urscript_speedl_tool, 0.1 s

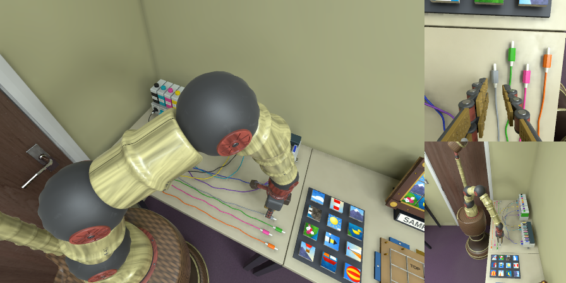R 248 820 272, 8 100 -4, -37 -1 -93, 24. Base. Camera 1708, 2 80 60, 100 -2 0

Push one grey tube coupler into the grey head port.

speedl(in_tool([-0.009, 0.000, 0.046, 0.07, 0.01, 0.09]), a=5)
rq_move(208)
set_base([0.000, 0.000, 0.00])
